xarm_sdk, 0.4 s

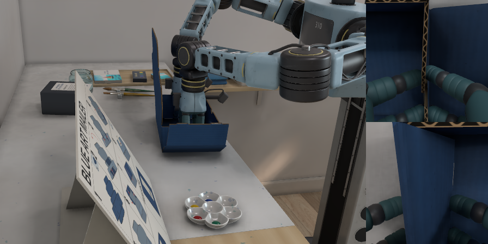R 473 -87 11, 1 0 -100, -1 100 0, 35, tips 19 -24 109, 19 27 111, -19 27 111, -19 -25 110. L 473 139 40, 0 0 -100, -1 100 0, 0, tips 19 3 129, 19 -10 119, -19 -7 112, -19 6 111. Base. Camera 623 1107 486, -12 -92 -38, -99 11 5
right.set_servo_cartesian([473.4, -86.8, 10.9, 179.9, 0.6, -179.6])
right.set_gripper_position(267)
right.move_thumb(18.5, -24.2, 109.2)
right.move_index(18.6, 27.0, 111.3)
right.move_middle(-18.6, 27.0, 111.2)
right.move_ring(-18.6, -24.6, 109.9)
left.set_servo_cartesian([473.5, 138.9, 40.4, 179.9, -0.2, -179.5])
left.set_gripper_position(0)
left.move_thumb(18.6, 3.3, 129.5)
left.move_index(18.6, -10.1, 119.1)
left.move_middle(-18.6, -7.1, 112.2)
left.move_ring(-18.6, 6.3, 111.4)
base.move(0.0, 0.0, 0.0)

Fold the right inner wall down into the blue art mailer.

right.set_servo_cartesian([473.1, -90.4, 7.7, 179.7, 0.5, -179.6])
right.set_gripper_position(211)
right.move_thumb(18.5, -16.7, 109.1)
right.move_index(18.6, 27.0, 111.2)
right.move_middle(-18.6, 26.9, 111.4)
right.move_ring(-18.6, -18.2, 108.9)
left.set_servo_cartesian([473.9, 138.9, 38.4, 180.0, -0.3, -179.5])
left.move_thumb(18.6, -11.4, 121.1)
left.move_index(18.6, -2.0, 116.4)
left.move_middle(-18.6, 2.5, 105.6)
left.move_ring(-18.6, -3.8, 104.1)
